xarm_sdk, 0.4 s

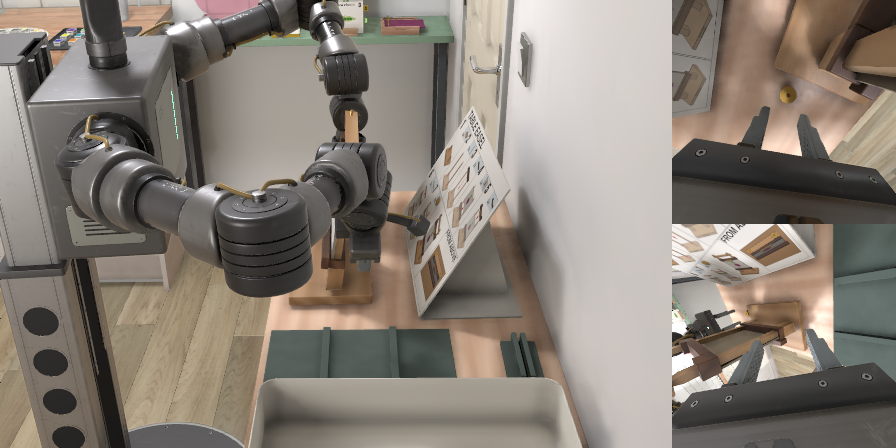R 453 -168 169, 4 64 -76, -5 -76 -64, 60. L 459 203 60, -1 0 -100, -100 -10 1, 40. Base. Camera 349 -1348 840, 4 88 -47, 100 -7 -3
right.set_servo_cartesian([453.3, -167.8, 169.4, -139.8, -0.1, -3.5])
right.set_gripper_position(461)
left.set_servo_cartesian([458.8, 202.8, 59.6, 179.7, -0.2, -84.5])
left.set_gripper_position(307)
base.move(0.0, 0.0, 0.0)

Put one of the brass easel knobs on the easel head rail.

right.set_servo_cartesian([453.0, -167.9, 169.4, -139.8, -0.1, -3.5])
left.set_servo_cartesian([459.1, 199.0, 56.3, 179.9, -0.2, -84.6])
base.move(-0.1, 0.0, 0.0)
